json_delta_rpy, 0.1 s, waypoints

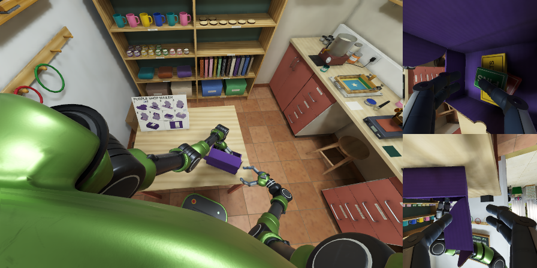R 398 -152 916, -1 94 -34, -100 -3 -5, 61, tips 0 -41 145, 12 38 147, -12 37 147. L 487 -17 876, -32 -64 -70, 6 72 -69, 31, tips 0 24 145, 12 -24 147, -12 -24 147. Base. Camera 91 25 1812, 47 19 -86, 38 -93 0

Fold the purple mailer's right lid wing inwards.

{"right": {"position": {"x": 16.8, "y": 2.9, "z": -1.2}, "rotation": {"roll": -5.8, "pitch": -5.4, "yaw": 3.3}, "grip": 0.30, "thumb": {"thumb_x": 0.0, "thumb_y": 13.1, "thumb_z": 0.0}, "index": {"index_x": 0.0, "index_y": -12.4, "index_z": 0.0}, "middle": {"middle_x": 0.0, "middle_y": -12.4, "middle_z": 0.0}}, "left": {"position": {"x": -3.8, "y": 0.1, "z": 6.6}, "rotation": {"roll": -0.1, "pitch": 0.4, "yaw": 0.0}, "grip": 0.49, "thumb": {"thumb_x": 0.0, "thumb_y": 29.9, "thumb_z": 2.0}, "index": {"index_x": 0.0, "index_y": -0.3, "index_z": 0.1}, "middle": {"middle_x": 0.0, "middle_y": -0.1, "middle_z": 0.2}}, "base": {"forward": 0.8, "left": -0.4, "turn_left": 0.0}}
